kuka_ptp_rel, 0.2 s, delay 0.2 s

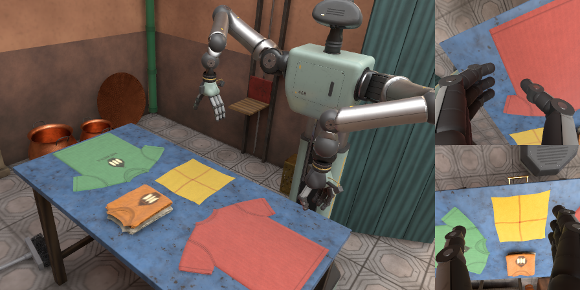R joints 16 115 -12 140 -74 19 46, 309 -415 1079, 0 0 -100, 0 100 0, 126, tips 0 -75 145, 23 74 147, 0 74 147, -23 74 147. L joints 108 40 -118 117 -71 6 -41, 462 200 978, -1 1 -100, 90 -43 -1, 39, tips 0 29 145, 23 -27 147, 0 -27 146, -23 -27 146. Torso joints 791. Base. Camera 1434 511 1716, -70 -53 -48, -63 77 6

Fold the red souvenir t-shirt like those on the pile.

R: PTP_REL {A1 0.12, A2 0.16, A3 0.17, A4 -0.03, A5 -0.08, A6 0.33, A7 -0.02}
L: PTP_REL {A1 -0.86, A2 1.30, A3 -1.75, A4 -0.53, A5 1.49, A6 -1.36, A7 3.63}
L: GRIP(40.2)
SET_torso({t1 -1.8})
